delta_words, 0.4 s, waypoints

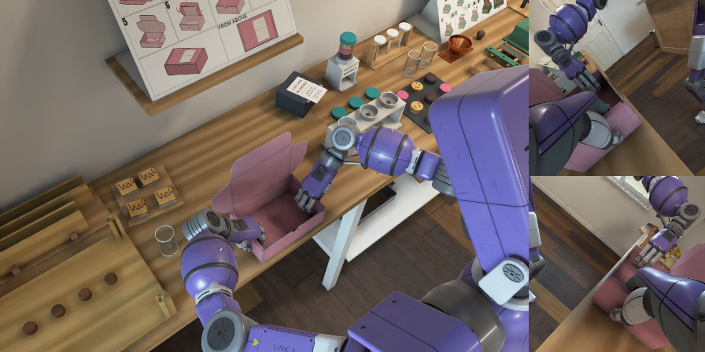R 164 1096 697, -3 100 -1, -71 -3 -70, 5, tips 16 48 123, 21 69 125, 4 68 125, -12 65 120. L -22 1093 552, 1 100 3, -86 3 -51, 5, tips 16 -50 123, 21 -72 125, 4 -70 124, -13 -68 122. Base. Camera 1121, 2 81 59, 100 -2 0

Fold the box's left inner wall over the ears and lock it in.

R right 1 up 41 away 1 tipaway 0 open 8t500494500i500505500m500505500r500505500 L up 38 open 8t500507500i500495500m500495500r500494500 B500500500
